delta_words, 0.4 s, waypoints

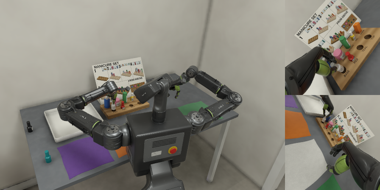R 236 786 1317, 1 100 -2, -89 1 45, 38, tips 15 20 124, 24 73 125, 6 73 125, -10 41 65, -21 39 59. L -160 855 1333, -3 99 14, 13 14 -98, 10, tips 14 -33 125, 24 -55 125, 6 -60 125, -10 -43 56, -22 -42 51. Base. Camera 967, 2 51 86, 100 -5 0

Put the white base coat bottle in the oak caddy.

R right 0 tipaway 0 close 1t500499500i500500500m500500500r500500500l500500500 L right 3 down 6 tipnear 2 close 10t500485496i498507497m501508496r500500500l501500500
